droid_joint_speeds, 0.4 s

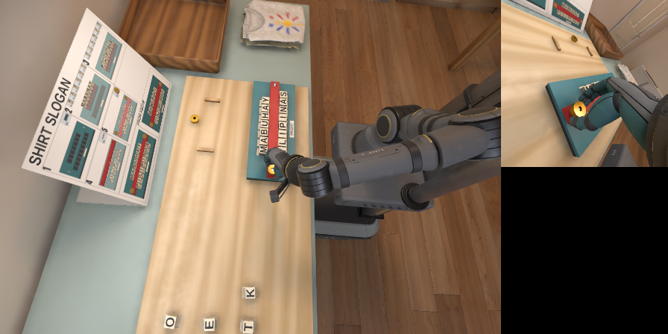R joints 78 -33 102 107 -6 65 92, 409 150 64, 0 0 -100, 46 -89 0, 32, tips 13 17 105, 19 61 106, 6 62 106. Torso joints 359. Base. Camera 498 425 739, -4 -38 -93, -100 -7 7

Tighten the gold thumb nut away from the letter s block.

[-1.68, 0.62, -1.65, 0.69, -0.42, -1.16, -1.45, 0.61, 0.000, 0.002, 0.000, 0.000, 0.000, 0.000, 0.000, 0.000, 0.000, -0.004, 0.000, 0.000, 0.000]
